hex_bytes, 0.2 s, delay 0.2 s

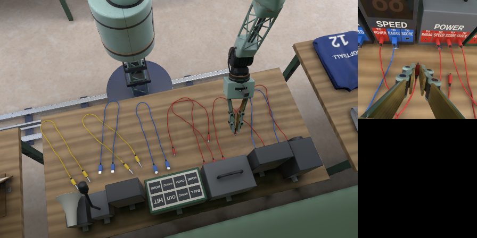R 296 1220 471, 5 77 -64, -100 -1 -9, 11. Base. Camera 1302, 2 92 38, 100 -2 0

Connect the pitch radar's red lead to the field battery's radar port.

8A28B892284C80879AFFF800800800
